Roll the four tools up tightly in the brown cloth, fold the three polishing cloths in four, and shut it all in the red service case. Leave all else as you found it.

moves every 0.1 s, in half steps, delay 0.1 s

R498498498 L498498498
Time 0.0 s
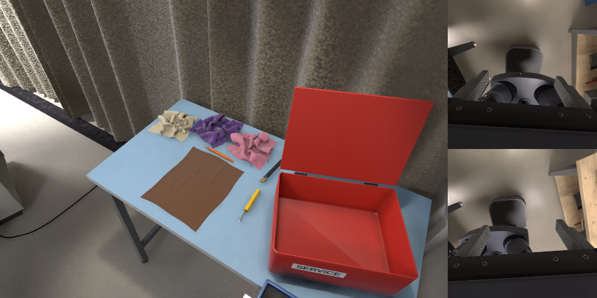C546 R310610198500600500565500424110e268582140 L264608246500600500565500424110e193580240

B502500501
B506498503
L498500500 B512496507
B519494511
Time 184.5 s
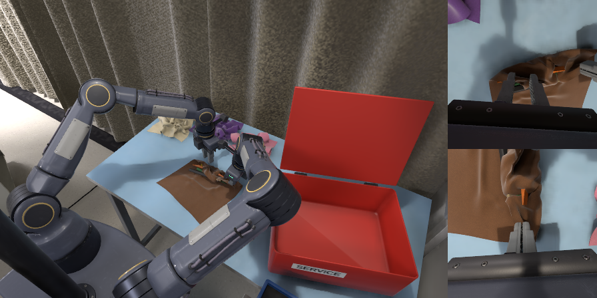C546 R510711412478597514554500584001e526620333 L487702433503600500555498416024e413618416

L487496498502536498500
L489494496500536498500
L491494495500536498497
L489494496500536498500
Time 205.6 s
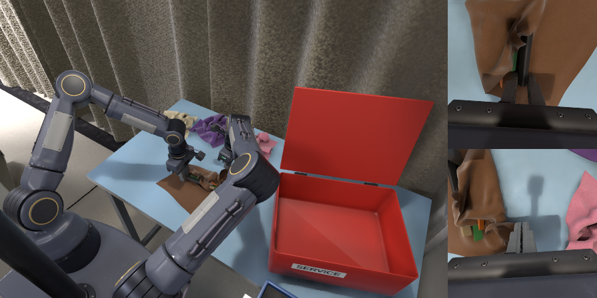C546 R506707428485598510553500585001e518623348 L465716421505600498451500413016e395617423

R498492498 L492498487
R500492498 L492498489
R500490498 L494498487
R500490498 L492500487
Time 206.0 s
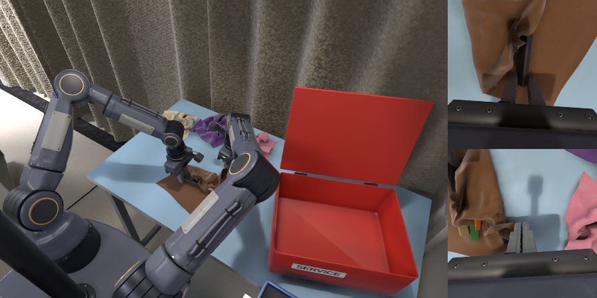C546 R506706428485598510553500585001e518622348 L464716419505600498451500413016e394616422

R498490500 L492498489
R498492500 L492498489
R498492498 L494498489
R500492498 L494498487
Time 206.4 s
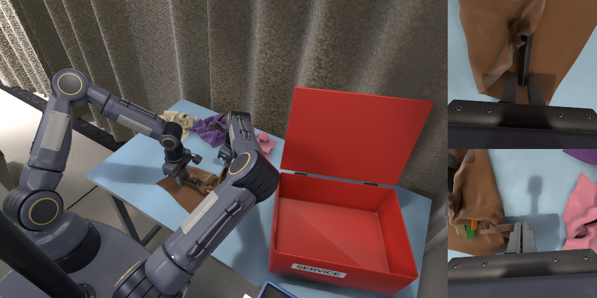C546 R506704428485598510553500585001e518622348 L462716416505600498451500413016e393615422

R500492498 L492498489
R498492498 L492500489
R498492498 L492500489
R498492498 L492498487
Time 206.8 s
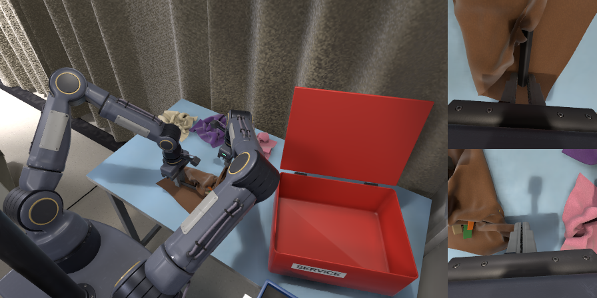C546 R506703428485598510553500585001e518621348 L461716414505600498451500413016e393614421

R500490498 L492498487
R500490498500500498500 L494498487
R500490498 L494498489
R500492498 L494498489500502502500
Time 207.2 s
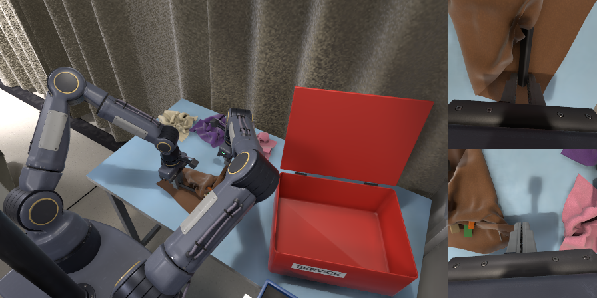C546 R506701428486599510553500585001e517620347 L460716412505600498451500413016e392613420

R500492498 L492500489
R498492498 L492500487
R498492500 L492498489
R498492498 L494498491
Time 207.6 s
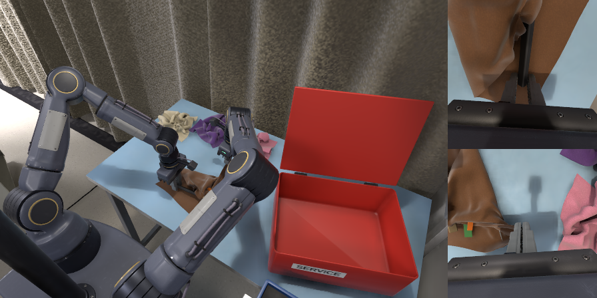C546 R505700428486599510553499585001e517620347 L459716410504600498451500413016e392612420

R500496498
hold
hold
hold
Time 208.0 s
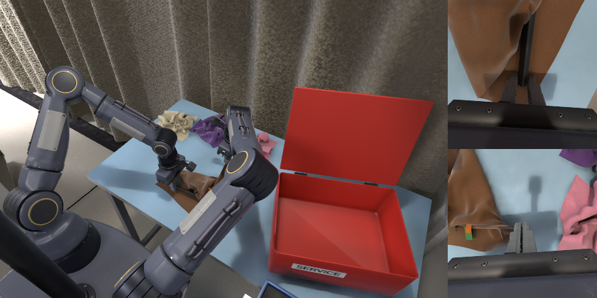C546 R505700428486599510553499585001e517620347 L458716409504600498451500413016e392612420

hold
hold
hold
hold
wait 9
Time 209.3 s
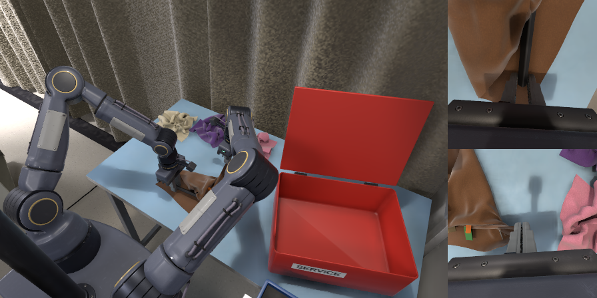C546 R506700428486599510553500585001e517620347 L458716409504600498451500413016e392612420

hold
hold
hold
hold
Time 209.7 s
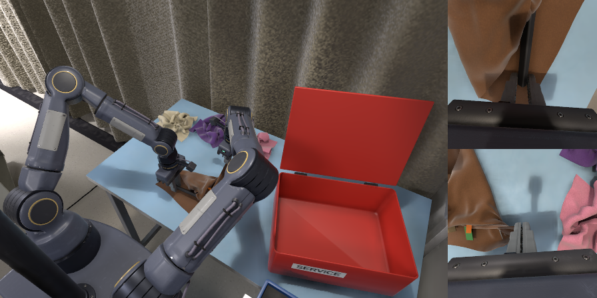C546 R506700428486599510553499585001e517620347 L458716409504600498451500413016e392612420

hold
hold
hold
hold
L497498496
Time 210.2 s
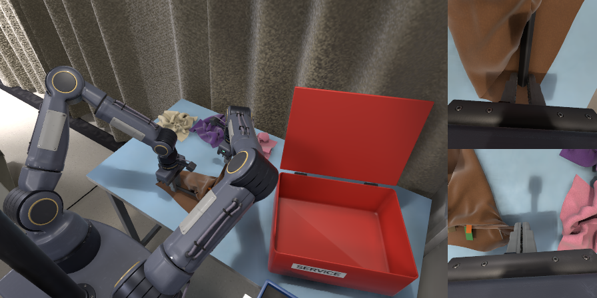C546 R506700428486599510553499585001e517620347 L458716409504600498451500413016e392612420

R500496498 L497498494
L494498491
R498494498 L494498489
L492498489
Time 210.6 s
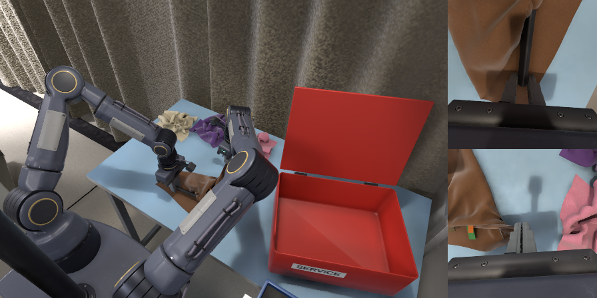C546 R506699428486599510553499585001e517619347 L458716408504600498451500413016e392611419

R498494498 L492498489
R500496498498502500500 L492500487
R500494500 L492500487
R498496500500500500500 L492498489500500498500
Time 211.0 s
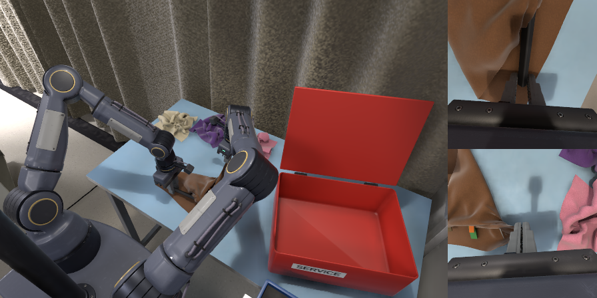C546 R506699428486599509554500584001e517619347 L456716406504600498451500413016e392610419

L492498489
R500494498 L492498487
L494498487
R500494498 L494498487
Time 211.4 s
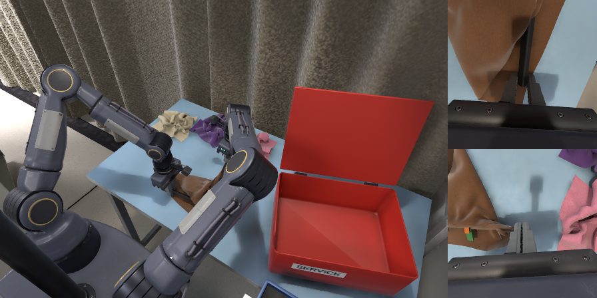C546 R506698428486599509553500584001e517619347 L455716404505600498451500413016e391609418

R498496498 L492500487
R498494498 L492500489
L492498489
R500494500 L492498487
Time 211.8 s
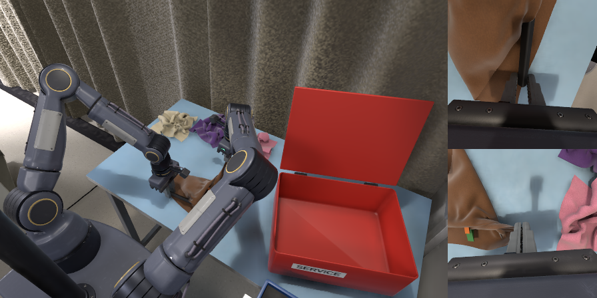C546 R505697428486599509554500584001e516619347 L454716402505600498451500413016e391608417

L492498487
R500494498 L492500487
L492500489e497504505
R498494498 L492498487
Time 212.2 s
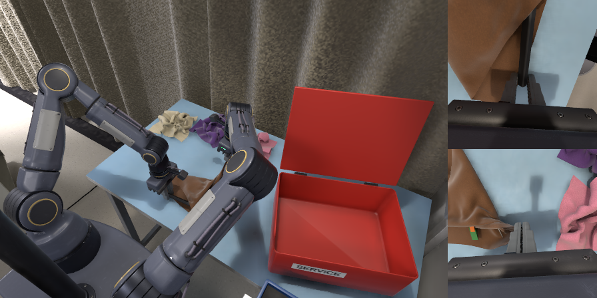C546 R506696428486599509553500584001e516619347 L452716400505600498451500413016e391608417

L494498489
L494498489
R500496498
hold
